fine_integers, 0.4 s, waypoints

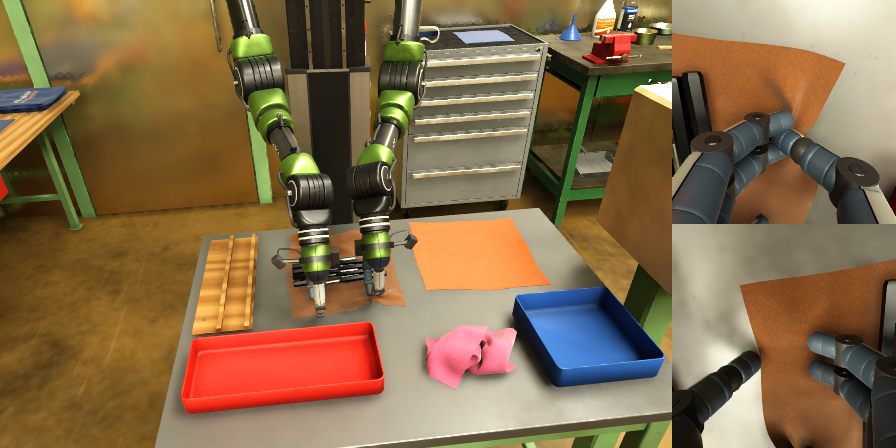R 618 -6 868, -5 -1 -100, -99 -15 5, 35, tips 0 -26 145, 12 26 146, -12 26 146. L 587 113 872, -4 0 -100, 99 15 -4, 0, tips 0 -1 143, 12 -1 146, -12 -1 146. Base. Camera 1395 76 1560, -84 -4 -54, -3 100 -4
61787,-558,86751,23516,-20271,-503,3482,0,-2594,14486,1151,2610,14622,-1152,2586,14626,58693,11251,87229,-20253,-23618,474,0,0,-80,14342,1151,-134,14596,-1152,-104,14591,0,0,0

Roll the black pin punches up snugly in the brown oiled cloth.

61180,-733,86438,23472,-20231,-558,0,0,-275,13686,1152,702,14119,-1151,676,14122,58717,11249,87215,-20250,-23615,474,18,0,-2167,12955,1152,1769,13534,-1152,1716,13561,-6,22,1
